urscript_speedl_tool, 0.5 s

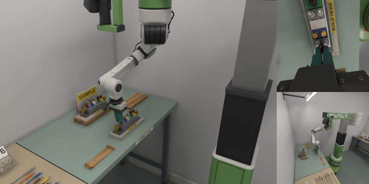R -115 723 1167, 7 99 12, 84 0 -55, 7. Base. Camera 1614, 0 43 90, 100 1 0

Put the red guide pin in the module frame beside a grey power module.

speedl(in_tool([-0.002, 0.000, 0.011, 0.00, 0.00, 0.00]), a=5)
rq_move(254)
set_base([0.000, 0.000, 0.000])
